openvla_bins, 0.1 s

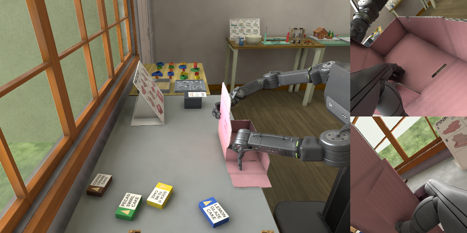R 225 -10 1200, -8 65 -75, -100 -2 8, 18, tips 13 14 104, 17 42 103, 3 48 104, -10 44 99, -21 44 90. L 282 198 1095, 0 88 48, -4 48 -88, 81, tips 13 22 96, 17 -101 96, 3 -105 95, -11 -101 96, -24 -98 78. Base. Camera 706, -2 -88 -48

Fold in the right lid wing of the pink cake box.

128 128 128 128 128 128 0 128 128 128 127 125 126 129 126 128 128 127 128 129 127 127 128 128 128 128 128 128 255 128 127 128 128 128 128 128 128 128 128 132 130 128 132 132 128 128 128
